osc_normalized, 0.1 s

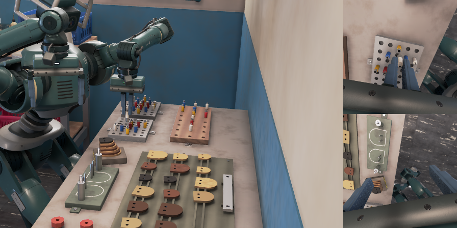R 397 -398 247, 0 0 -100, -71 -71 0, 110. L 362 -16 104, 0 0 -100, -92 -38 0, 10. Base. Camera 1211 -1290 640, -44 83 -33, 88 48 4

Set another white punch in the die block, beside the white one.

[0.000, 0.000, 0.000, 0.000, 0.000, 0.000, -1.00, -0.075, -0.038, -0.031, 0.000, 0.000, 0.000, 0.87, 0.000, 0.000, 0.000]
